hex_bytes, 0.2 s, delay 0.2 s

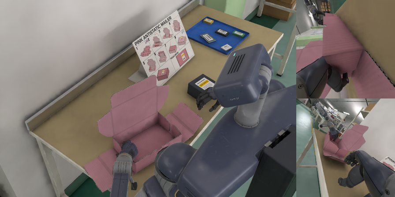R 290 1164 1138, -47 87 -13, -84 -49 -23, 57, tips 15 13 125, 21 85 126, 4 84 126, -13 83 122, -28 84 109. L -109 1213 909, -53 61 58, -74 0 -67, 0, tips 14 -36 107, 19 -50 108, 7 -46 60, -10 -43 56, -22 -42 51. Base. Camera 1241, 0 69 72, 100 -1 0

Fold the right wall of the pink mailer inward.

85789B8DD82F8047E78618008148008007CE8018007E38008007F1801800800800800800800800800800FFF800800800800800800800800800800800800800800800800800800
